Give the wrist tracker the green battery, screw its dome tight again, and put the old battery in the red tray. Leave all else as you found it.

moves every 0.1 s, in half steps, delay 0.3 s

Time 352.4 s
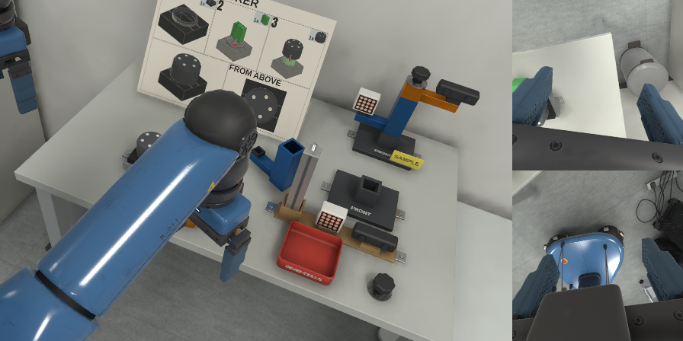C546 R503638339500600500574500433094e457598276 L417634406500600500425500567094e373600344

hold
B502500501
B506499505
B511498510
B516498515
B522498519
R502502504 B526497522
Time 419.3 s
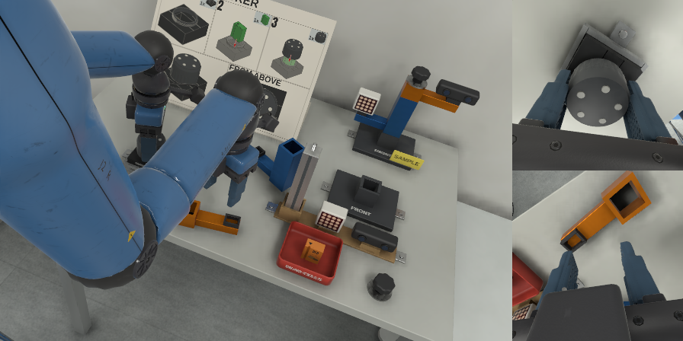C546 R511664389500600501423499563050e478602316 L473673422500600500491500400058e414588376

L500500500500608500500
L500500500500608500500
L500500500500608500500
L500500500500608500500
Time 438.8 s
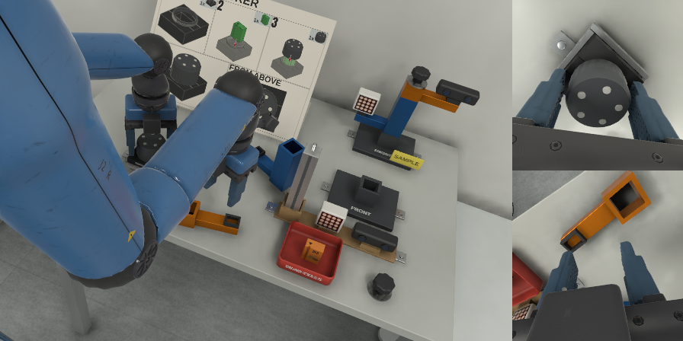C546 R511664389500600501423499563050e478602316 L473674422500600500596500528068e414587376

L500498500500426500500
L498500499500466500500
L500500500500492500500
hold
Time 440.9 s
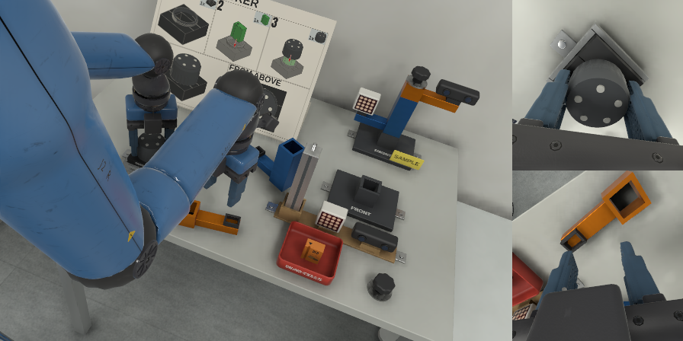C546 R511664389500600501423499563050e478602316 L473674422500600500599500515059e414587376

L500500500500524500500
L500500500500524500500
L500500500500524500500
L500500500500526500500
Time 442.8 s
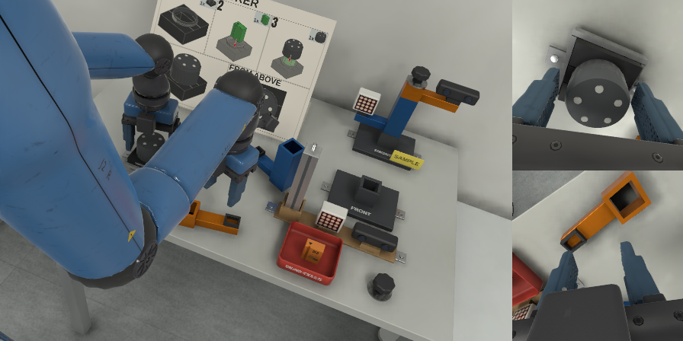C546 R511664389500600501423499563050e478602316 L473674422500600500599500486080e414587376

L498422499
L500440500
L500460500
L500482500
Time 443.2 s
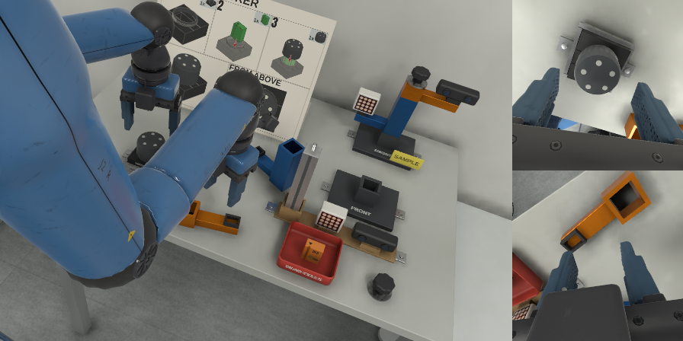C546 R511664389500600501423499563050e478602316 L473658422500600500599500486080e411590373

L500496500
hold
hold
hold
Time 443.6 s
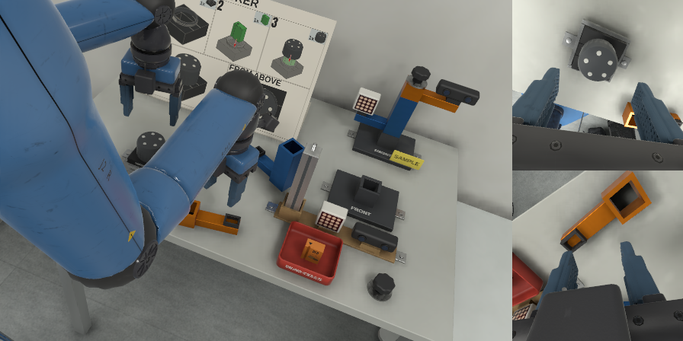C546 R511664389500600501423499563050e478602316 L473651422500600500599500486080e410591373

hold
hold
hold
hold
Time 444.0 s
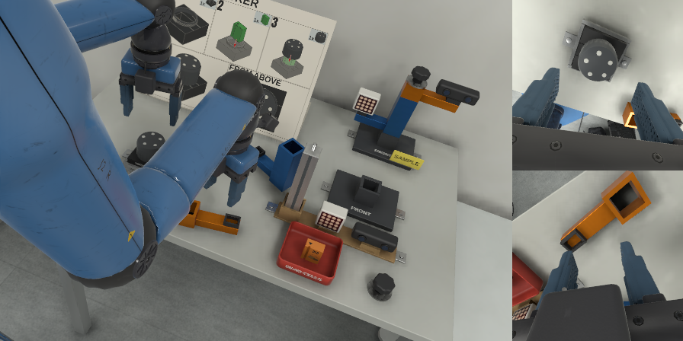C546 R511664389500600501423499563050e478602316 L473651422500600500599500486080e410591373

hold
hold
hold
hold
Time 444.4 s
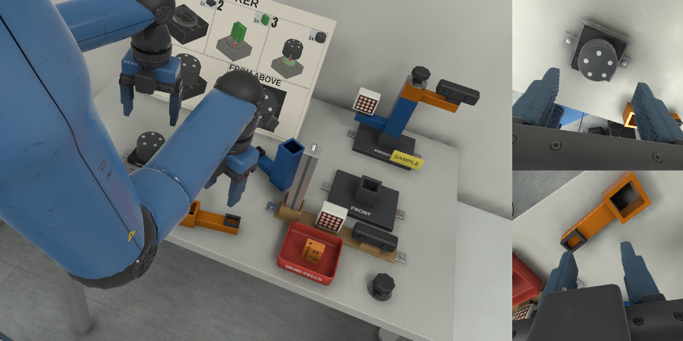C546 R511664389500600501423499563050e478602316 L473651422500600500599500486080e410591373

done
